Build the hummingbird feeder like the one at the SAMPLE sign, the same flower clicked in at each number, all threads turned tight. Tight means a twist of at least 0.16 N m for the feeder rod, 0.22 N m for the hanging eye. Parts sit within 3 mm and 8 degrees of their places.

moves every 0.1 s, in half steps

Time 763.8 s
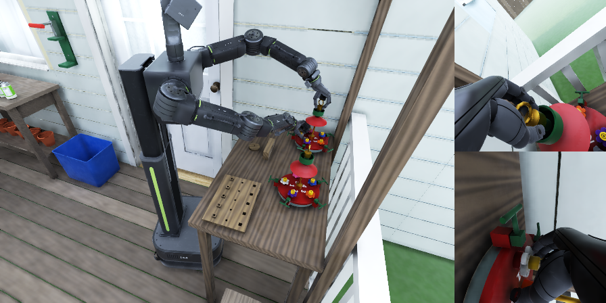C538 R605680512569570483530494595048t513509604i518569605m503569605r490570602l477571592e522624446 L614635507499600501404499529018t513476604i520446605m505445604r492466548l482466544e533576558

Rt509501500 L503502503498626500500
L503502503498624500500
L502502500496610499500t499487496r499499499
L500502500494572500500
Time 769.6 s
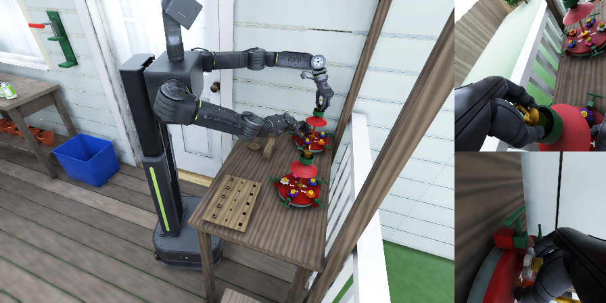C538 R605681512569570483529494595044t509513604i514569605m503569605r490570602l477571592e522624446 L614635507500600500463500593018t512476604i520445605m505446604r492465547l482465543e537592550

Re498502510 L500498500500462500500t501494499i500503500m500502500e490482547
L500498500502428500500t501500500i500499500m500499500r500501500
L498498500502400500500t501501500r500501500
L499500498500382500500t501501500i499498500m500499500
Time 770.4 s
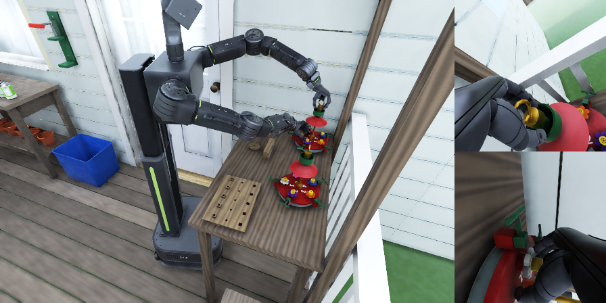C538 R605681512569570483529494595044t509513604i514569605m503569605r490570602l477571592e521624446 L613635507499600499400499493032t512482604i520438605m505438605r492466549l482465544e534574555

L502498499502372499500m501497500r500501506l500502505
L502498499502372499500l500501503e517518376
L500500498502378499500l500500502
L497500495502416500500t501501500r500499502l501500502
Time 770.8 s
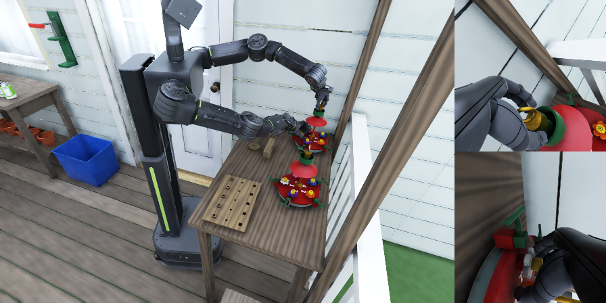C538 R605681512569570483529494595043t509513604i514569605m503569605r490570602l477571592e521624446 L614635508501600499433500426035t512484604i520436605m506436605r492467554l482467548e536575536

L495500497502458500500
Lt500501500l500500501
L498502501l500500501
hold
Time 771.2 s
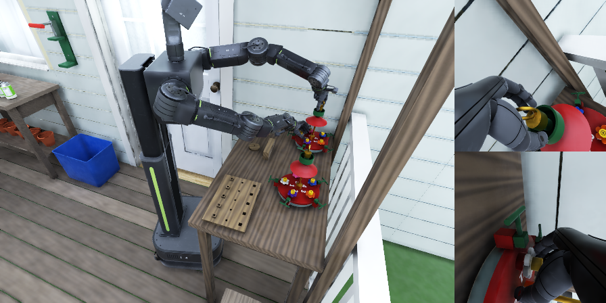C538 R605681512569570483529494595043t509513604i514569605m503569605r490570602l477571592e521624446 L614635507500600500441500419036t513485604i520436605m506436605r492466555l482467550e537578530

Lt500497500i500503500m500502500
L500502498500498502500t500492500i500509500m500508500
L500502498500496502500t500498500i500501500m500501500
L500502498500494500500t500494499i500503499m500503499r500500499l500500499
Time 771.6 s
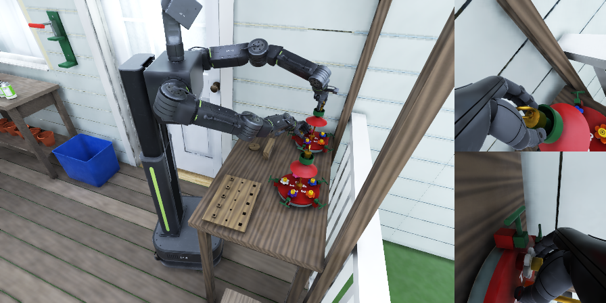C538 R605681512569570483529494595043t509513604i514569605m503569605r490570602l477571592e521624446 L614635507500600500442500419028t513480604i520441605m506440605r492466555l482467550e537579529

L502500500500494500500t500498500i500505500m500504500r500500501l500501500e497500481
L500500500500494500500t500497500i500505500m500504500r500500501
L500498500500494500500t500498500i500504500m500504500l500500501
Lt500497500i500499500m499500500
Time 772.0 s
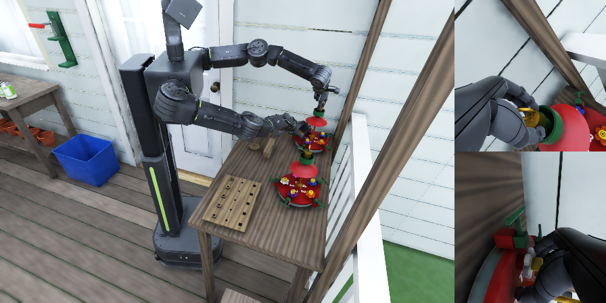C538 R605681512569570483529494595043t509513604i514569605m503569605r490570602l477571592e521624446 L614635507500600500445500416021t513478604i520444606m506443605r492466556l482468550e536578526

Li499503499m500502499
L498502500500512500500t501493498i499506498m500505498r500500498l500500498e499488510
L500504502500534500500t501488496i499509497m500508497l501500498
L500504502500570500500r500500497l501500498
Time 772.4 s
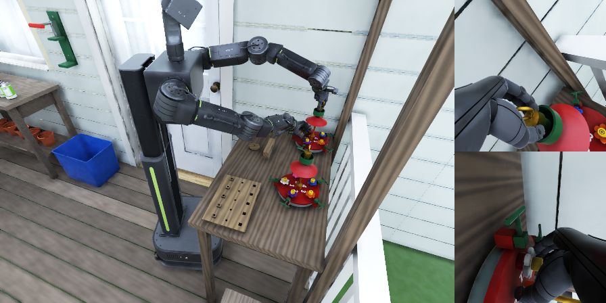C538 R605681512569570483530494595043t509513604i514569605m503569605r490570602l477571592e521624446 L614635507500600500435500424018t513476604i520446605m505444604r492466554l482467549e536576529

L500504502500602500500t500488496i499508498l501500498e496480619
L498502501498622500500t500488497i499507499r500500498
L498500501498630501500r499500498l500500498
L500500500498632500500r499500498l500500498
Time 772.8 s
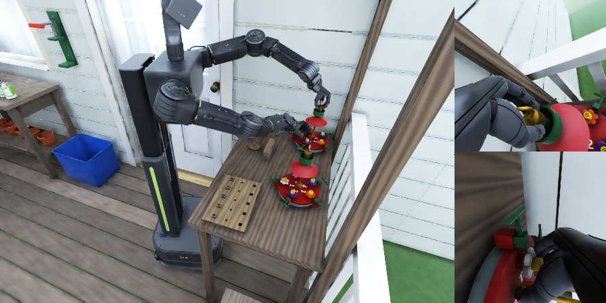C538 R605681512569570483530494595044t509513604i514569605m503569605r490570602l477571592e521624446 L614635507499600500401499488018t514475604i520446605m505444604r492466551l483467546e535573550

L500502500498632500500
L500502500498630500500r500500498l500500498
L501500502498628500500
L503500503498624500500
